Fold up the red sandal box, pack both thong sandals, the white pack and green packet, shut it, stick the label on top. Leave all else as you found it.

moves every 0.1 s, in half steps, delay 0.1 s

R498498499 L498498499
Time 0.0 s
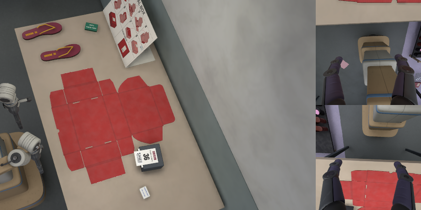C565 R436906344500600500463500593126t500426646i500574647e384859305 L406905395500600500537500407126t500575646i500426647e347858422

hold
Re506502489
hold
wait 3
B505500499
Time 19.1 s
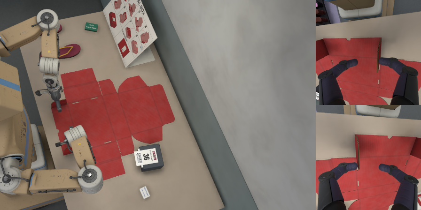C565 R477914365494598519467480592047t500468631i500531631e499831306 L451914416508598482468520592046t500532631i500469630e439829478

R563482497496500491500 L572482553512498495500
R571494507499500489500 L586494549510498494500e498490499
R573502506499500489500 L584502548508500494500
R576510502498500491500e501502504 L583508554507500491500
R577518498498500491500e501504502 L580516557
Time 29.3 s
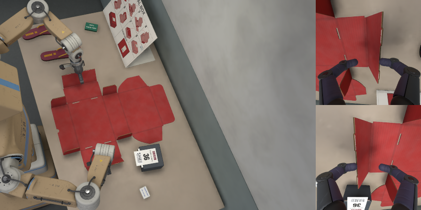C565 R514919346503599511466491594045t500470628i500531631e497832290 L475919457510599494467509594044t500530628i500469630e427831492

R474512563509500505500e506510539 L520512435490500497500t500497502
R478524558513498506500t500499504 L518524443487500494500t500501504
R480532549513498504500t500495505 L516532450487500494500t500505505
R484528535513500504500t500494504 L512526464489502495500t500506504
R501496488506500502500t500495503 L493496509496502499500t500505502
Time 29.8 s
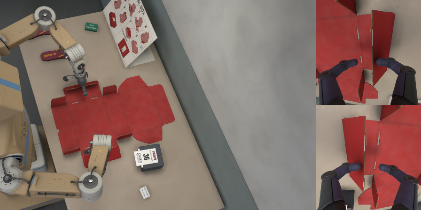C565 R509925362500598519466482592041t500474629i500531631e499835300 L481925442513598486468518593041t500526629i500469630e434835485

R518470443497500497500t500495503 L476470556504500501500t500505502
R524468420493500496500 L466468578506498502500t500504502
R526478412492500498500t500498501 L464480585508498502500e457478534
R528480412494502498500t500499500 L468480587508500502500
R530476413494502498500t500500498 L468474585506500502500t500499498
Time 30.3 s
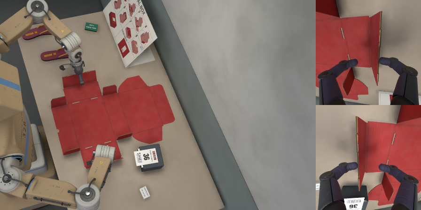C565 R515919345501599516466485593047t500468633i500531631e497832288 L474920459512599489467514593047t500533632i500469630e425832493

R528470412494500498500t500501498 L466470586505500504500
R527470418494500498500t500501498 L467470580
R516480448 L478480548504500501500
R502492484 L492492514
hold
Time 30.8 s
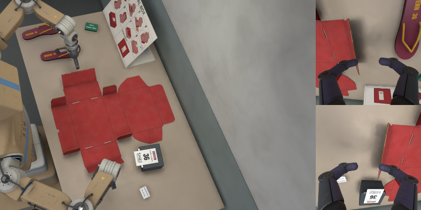C565 R521914327503599513466489593046t500469630i500531631e492829275 L467914477511599493467511594046t500532630i500469630e412828501

hold
hold
Lt500505505i500495506
L498498499t500517514i500482514
Lt500532516i500467516
Lt500530510i500465509
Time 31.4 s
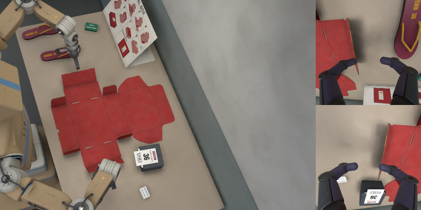C565 R521914327503599512466489593046t500469630i500531631e492829275 L468914477510599493467510594060t500539637i500461638e413828501

Lt500521502
Lt500512498i500490499
hold
Lt500503499
hold
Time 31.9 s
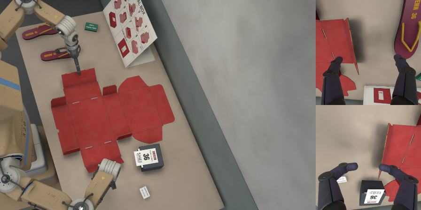C565 R521914327503599512466489593046t500469630i500531631e492829275 L468914477510599493467510594126t500573646i500426646e413828501

Rt500495505i500505505
Rt500484514i500518514
Rt500469516i500533516
Rt500469510i500535509
Rt500475502
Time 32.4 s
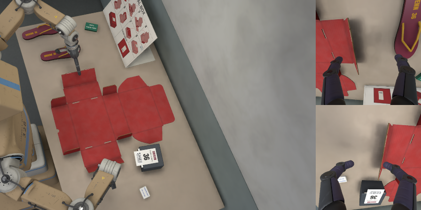C565 R521914327503599512466489593084t500451644i500551645e492829275 L468914477510599493467510594126t500574646i500426646e413828501

Ri500510499
hold
hold
R489494524502500501500t500505500i500494500 L498498501494500498500t500495500i500506500
R480492549503500503500t500512500i500488500e512494532 L498500501488500497500t500487500i500512500
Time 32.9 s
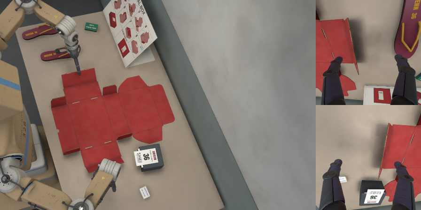C565 R521914327503599512466489594126t500426646i500574647e492829275 L468914477510599493467510594126t500574646i500426646e413828501

R477490560503500503500t500511500i500488500e514492541 L497502503487500496500t500487500i500512500
R477488560503500503500t500509499i500489499 L495500505486500498500t500490500i500511500
R478488558505498504500t500506500i500489500 L497498503487500496500t500494500i500511500
R476490556505498504500t500505500i500488500 L497500503485500496500t500496500i500512500
R476490556505500504500t500506500i500488500 L495502503487502496500t500495500i500511500
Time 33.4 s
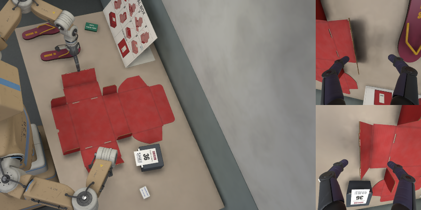C565 R516912343500599516466485593096t500442646i500555647e495827284 L468915478513597480468523592095t500557646i500445647e408831503

R478490556505500504500t500507500i500489500 L497500503487502496500t500494500i500512500
R478490558505500504500t500508500i500495500 L498500501486500498500t500492500i500512500
R476492558503500503500t500508500i500496500 L498500501486500498500t500492500i500512500e495500505
R478492556503500503500t500508500 L496500501487500496500t500492500i500511500
R479490554505500504500t500499500i500494500 L497500503487500496500t500492500i500505500
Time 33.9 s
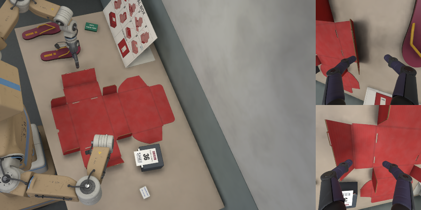C565 R510910359496598519466481592073t500453646i500543647e498828295 L467916479515593467469536588066t500547646i500463647e404833505

R476488556505500504500t500508499i500480497e502496546 L497500503487500496500t500492500i500504500
R479490554505500504500t500502499i500501500e500492546 L498500501488502497500t500489500
R478490556505500504500t500503500i500506501e499498548 L498500501487502496500t500494499i500512498
R479492554505500504500i500510501 L498500501487500496500t500496500i500501500
R476496556505500504500 L496500501487500496500t500493499i500509498
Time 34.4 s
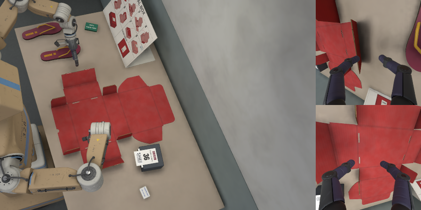C565 R504908375493597523467476591065t500458646i500539647e498827307 L467916480518588455471548583044t500534646i500473646e402835506

R477502554505500504500 L496502501488500497500t500498500i500496500
R478516556507500504500 L498504501490500497500
R478530556508500502500 L498508499490500497500i500494501
R478550556508500502500 L498512499492500498500
R476562556510500503500 L498514499496500499500
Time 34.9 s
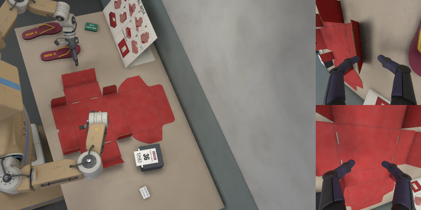C565 R498913392490595528468470590067t500458646i500542647e497831319 L467918481520582446473557577045t500531646i500470646e401838506

R478568550512500503500 L499518498498500499500
R481568545510500503500 L499520496
R487554532508500500500 L499522496500500500500
R491542518 L497524497
R494528507 L497522497
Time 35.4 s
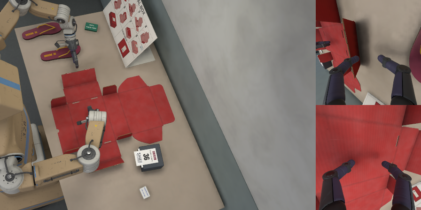C565 R494930404487593534469463588067t500458646i500542647e495845329 L467925481520581445473559576045t500531646i500469646e402841506

R498518499 L499522498
R499516498502500501500t500499500 L501522498
L501522496
Rt500496501 L509512475498500499500
L515502452492500498500
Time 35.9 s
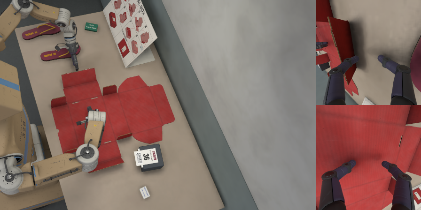C565 R494932404488593533469464588064t500461645i500542647e494847330 L467931480520581445473559576045t500531646i500469646e404845505

Rt500495502 L520494441475500491500
L518494441463500485500
Rt500494502 L517494447464500486500
Rt500494502 L517496447474500491500
Rt500494502 L518496449483500493500
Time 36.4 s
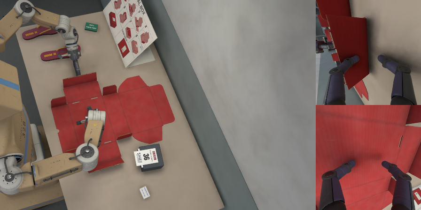C565 R494932404488594533469465588065t500460645i500542647e493847331 L472931465526563427479578559045t500531646i500470646e405852503

Rt500494502 L515496452491498495500
R498514499t500493502 L512492466
L506488477i500497501
Rt500493502 L505480483
Rt500492502 L504474485
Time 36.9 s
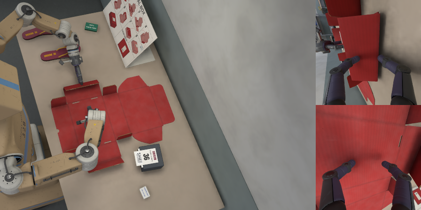C565 R494932405488594533469465588066t500459646i500542647e493847331 L476929455528557423481582554044t500532646i500471646e406856502

L505468481i500497501
L508462471502502501500
Rt500492501 L512462464506502502500t500499500i500500501
L515462454510502503500t500494500i500507499
L517466445513502506500t500492500i500510498
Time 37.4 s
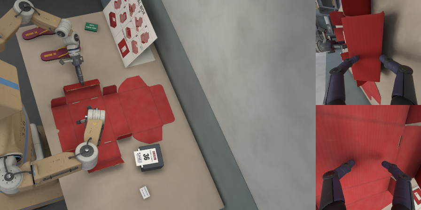C565 R494932405488594533469465588067t500458646i500542647e493847331 L477920451528561426479579558050t500536645i500469647e405852503

L517474445515502506500e530478490
Re502510494 L509484469510500503500t500493499i500508498e520482495
Lt500492499i500509498
Rt500491501 L498498499500500500500t500495499i500505499
Li500502500
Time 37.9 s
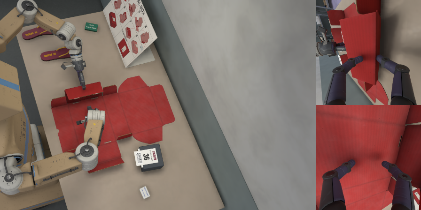C565 R494932405488594533469465588066t500459646i500542647e493846331 L480916443525568431477573564030t500527645i500480645e410848502

Lt500498500i500500501
L498500499t500499500i500499501
Rt500491501 L492516521496500499500i500498501
L483536545492500498500t500499500i500499501
L476544564496500499500t500504500i500491501
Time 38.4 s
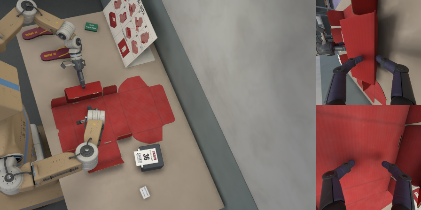C565 R494932405488594533469465588067t500458646i500542647e493846331 L479919446525567430478575563030t500526645i500479645e409848503

R500510494 L473536574504500501500t500504501i500490501
R506478479507500504500 L473498576512500503500t500505501i500489501
R513442460510500503500t500492501 L472454571517500505500t500496500i500503500
R518414451512500501500t500500499 L477426554523500508500i500504500
R520414450513498499500t500506499 L483414531526500509500t500495500i500506500
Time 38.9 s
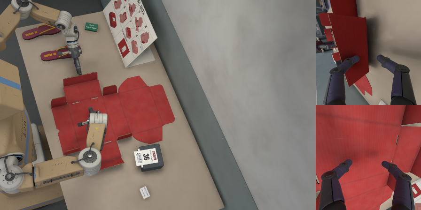C565 R497922398488592537469461587074t500451647i500542647e497841320 L472917468523574437475568570037t500527646i500473647e402843506

R532428459516494496500t500506499 L496410501528500510500t500495500i500505500
R548444468521492491500t500504500 L505412474526500509500t500495500i500505500e524438488
R566462472527488485500t500502500e505496431 L516432448523500508500t500499500i500502500
R579476476535486479500e503506430 L524454428517502507500t500494498i500509497
R590486483540484476500e497524437 L528474412509502505500t500499500i500501500
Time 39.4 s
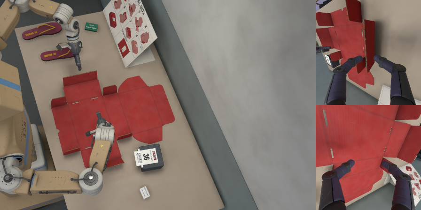C565 R509909391492584553459449575068t500457646i500542647e499837304 L473899462518587453471550581027t500522646i500478646e405831504

R594492484541484472500 L533488403506500502500t500495499i500507498
R594498484541484472500 L532498401504500501500t500501501i500498501
R595496487543484471500 L532494399504500501500i500498501
R592500488543484472500 L532496399
R582506489538486475500 L533500401502500501500t500501500
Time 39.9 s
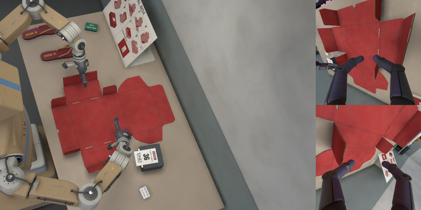C565 R536907388500559581435439545067t500458646i500542647e498846291 L482897436515590458470545584022t500520646i500481646e423827494

R559520498529490479500 L533506403498500499500t500501500
R532534503518494486500 L530512407494500498500
R508546508510498492500 L529518409493500496500
R490550512 L529524410489500495500e541526449
R479538507 L529530410485500494500
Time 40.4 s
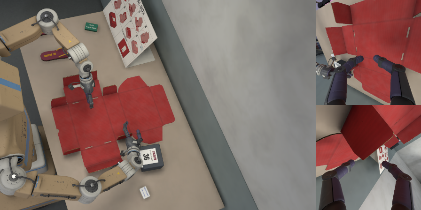C565 R547915388500542591424441527067t500458646i500542647e496859300 L492901410516588455471548583023t500521646i500480646e439830479

R477520500 L528536412486498492500
R484506498 L527542418486498492500
L524548428485500494500
L518562449489500495500
L510576470493500496500
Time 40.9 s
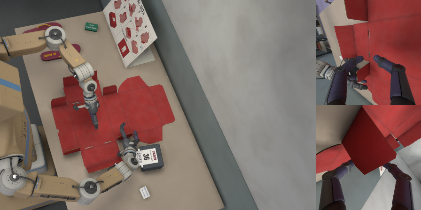C565 R544920389501542591424441528067t500458646i500542647e495863299 L500913387519581444473559576023t500521646i500480646e447842465

L503580488
L498578499
L497560503499498498500e497534489
L497540503
L497528503
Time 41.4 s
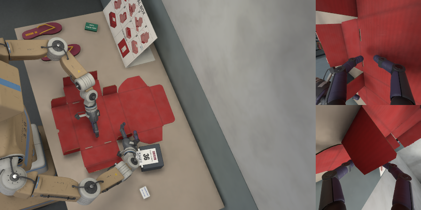C565 R544920389501542591424441528067t500458646i500542647e495863299 L501932384521579442474561574023t500521646i500480646e447855459

L498522501
hold
Lt500508504
L498506499t500511504
Lt500513505
R494496498 Lt500514505
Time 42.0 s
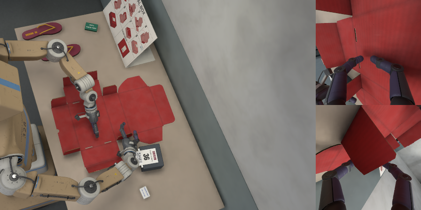C565 R544920389501542591424441528067t500458646i500542647e495863300 L501935385521579442474562574016t500513643i500480646e447858459

R485490496501496498500 Lt500516506
R474482491502492494500 Lt500518506
R465474484505488491500 Lt500519506
R457468482508484488500 Lt500520506
R448470477508480488500t500502500 Lt500521506
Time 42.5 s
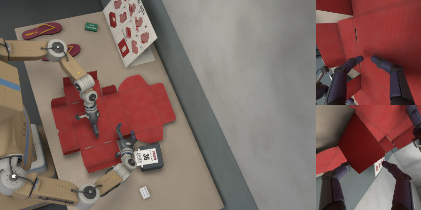C565 R538916387497540592419445521070t500455646i500542647e495861294 L501935384521579442474562574017t500514644i500480646e447857459

R443472474508478488500t500504500 Lt500522506
R439480473510478486500t500506500 Lt500523506
R437486472510478486500 Lt500524506
R437496472509478490500t500507500 Lt500525505
R437504472509478490500t500507500 Lt500526505
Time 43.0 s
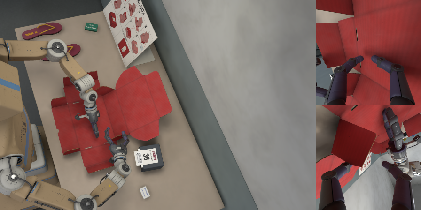C565 R524909380485534593410457501069t500456646i500542647e493858282 L501934384521579442474562574019t500516645i500480646e447857459

R435512472511478489500e491502479 L497514503t500526505
R437518472511480491500 Lt500526505
R443524474511480491500 Lt500526505
R449528475509480490500 L496510505
R466520487505488495500t500499499 L494486507504500501500t500527505
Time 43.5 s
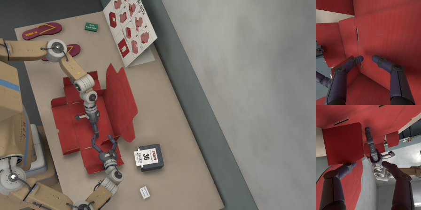C565 R509913373471527592407470479063t500462646i500542647e491858275 L501934384521578442474562574020t500517645i500480646e447857458

L490460514506500502500
R494502500t500497500 L476442535513500506500t500520502
Rt500496500 L465430551521500508500t500507500
Rt500495501 L456428561528500510500t500485498
Rt500495501 L449432565530500510500t500480497
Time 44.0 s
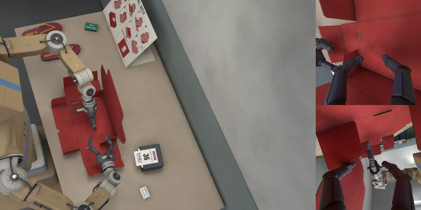C565 R506915372468526591407472475064t500461645i500542647e490860275 L496921392518586452471551581044t500541649i500480646e447848463

Rt500495501 L443442565526500511500t500483497e490430522
L437454563522500510500e484440527
Rt500496500 L427466563519502507500
Rt500496500 L420474563517502507500
L415482561513500506500
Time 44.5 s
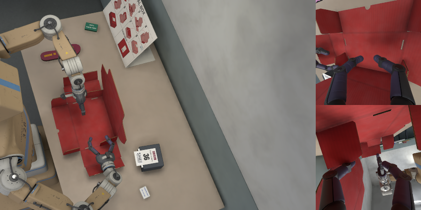C565 R506914371468525591407472475066t500459646i500542647e490859275 L479910409512595471468531590024t500521646i500480646e443831472

Rt500496500 L413486559511500505500
Rt500495500 L411486560511500505500
L416488558511500505500
L449492536507500504500
L479496515
